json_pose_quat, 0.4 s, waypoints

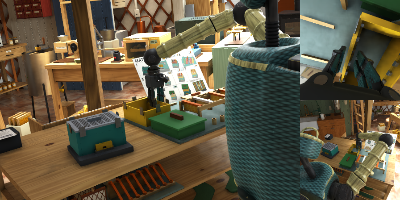R 813 -86 76, 1 0 -100, 4 100 0, 34. Base. Camera -737 1053 654, 78 -55 -28, -60 -79 -10
{"arm": {"position": [0.813, -0.086, 0.076], "rotation": [0.003, 0.021, 1.000, -0.002], "gripper": 0.034}, "base": [0.000, 0.000, 0.000]}

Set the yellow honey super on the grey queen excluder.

{"arm": {"position": [0.812, -0.086, 0.063]}}
